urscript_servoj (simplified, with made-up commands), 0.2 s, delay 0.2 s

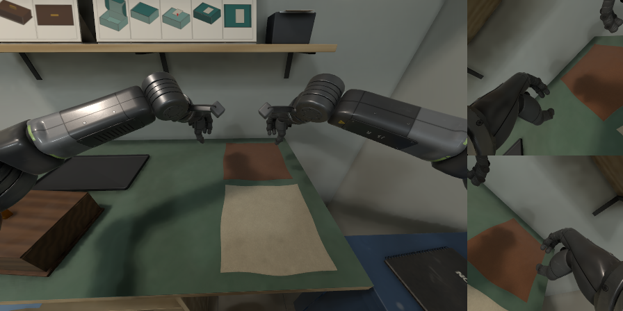R joints 116 38 -88 95 -117 68 -129, 639 -138 157, 25 -1 -97, 95 18 24, 32, tips 15 23 124, 24 71 125, 7 71 125, -10 40 66, -21 39 59. L joints 113 33 -83 92 61 -71 50, 643 99 160, 25 0 -97, -94 22 -25, 33, tips 15 -23 124, 23 -71 125, 7 -71 125, -10 -40 66, -21 -39 59. Torso joints 176. Base. Head 0 26. Camera 176 1 412, 81 0 -59, 0 -100 0
right: servoj([2.0318, 0.6715, -1.5418, 1.6593, -2.0339, 1.1891, -2.2509])
right: rq_move(169)
right: set_thumb([0.015, 0.023, 0.124])
right: set_index([0.024, 0.071, 0.125])
right: set_middle([0.007, 0.071, 0.125])
right: set_ring([-0.010, 0.040, 0.066])
right: set_little([-0.021, 0.039, 0.059])
left: servoj([1.9747, 0.5763, -1.4571, 1.6133, 1.0685, -1.2333, 0.8767])
left: rq_move(169)
left: set_thumb([0.015, -0.023, 0.124])
left: set_index([0.023, -0.071, 0.125])
left: set_middle([0.007, -0.071, 0.125])
left: set_ring([-0.010, -0.040, 0.066])
left: set_little([-0.021, -0.039, 0.059])
set_torso([0.176])
set_base([0.000, 0.000, 0.0000])
set_head([0.0009, 0.4489])

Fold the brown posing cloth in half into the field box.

right: servoj([2.0053, 0.6665, -1.5407, 1.5757, -1.9830, 1.1546, -2.3341])
right: rq_move(144)
right: set_thumb([0.015, 0.018, 0.124])
right: set_index([0.024, 0.075, 0.125])
right: set_middle([0.006, 0.076, 0.125])
right: set_little([-0.021, 0.040, 0.059])
left: servoj([1.9592, 0.4939, -1.4614, 1.5155, 1.0826, -1.2397, 0.8673])
left: rq_move(143)
left: set_thumb([0.015, -0.018, 0.124])
left: set_index([0.023, -0.076, 0.125])
left: set_middle([0.007, -0.076, 0.125])
